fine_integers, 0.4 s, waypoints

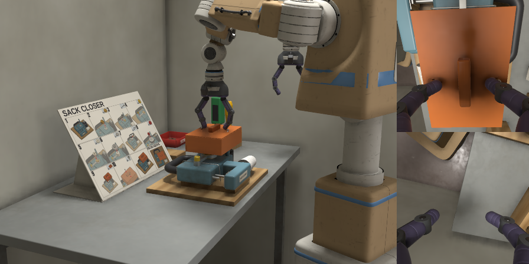R 429 -217 248, 0 0 -100, 82 57 0, 62, tips 0 -40 146, 0 39 147. L 458 130 168, -2 -1 -100, 91 41 -2, 57, tips 0 38 144, 0 -36 145. Base. Camera -680 1214 512, 73 -65 -23, -67 -75 0
42892,-21714,24806,-14476,-27858,-56,6168,0,-3966,14605,0,3862,14668,45765,12958,16832,-16952,-26295,265,5685,0,3783,14430,0,-3562,14465,0,0,0

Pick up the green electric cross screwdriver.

42954,-21729,24694,-18315,-25523,-6,6235,0,-4004,14605,0,3862,14669,45881,12920,23364,-17365,-27016,1002,8856,0,5155,14604,0,-5019,14637,1,-3,-1
